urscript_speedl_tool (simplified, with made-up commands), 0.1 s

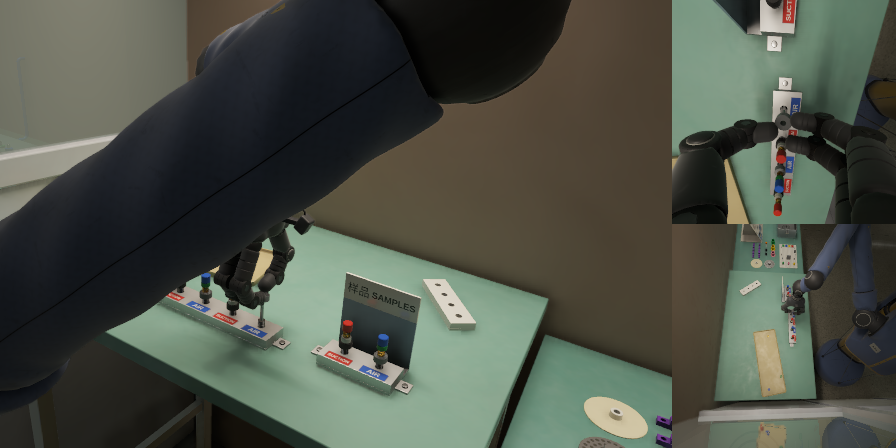R -84 427 737, 0 100 1, -50 1 -87, 10, tips 0 -18 159, 15 16 161, -15 13 159. Base. Camera 501, 3 37 93, 100 -9 0

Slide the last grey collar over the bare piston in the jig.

speedl(in_tool([0.000, 0.000, 0.010, 0.00, 0.00, 0.00]), a=5)
rq_move(255)
set_thumb([0.000, 0.000, 0.000])
set_index([0.000, 0.000, 0.000])
set_middle([0.000, 0.000, 0.000])
set_base([0.000, 0.000, 0.00])
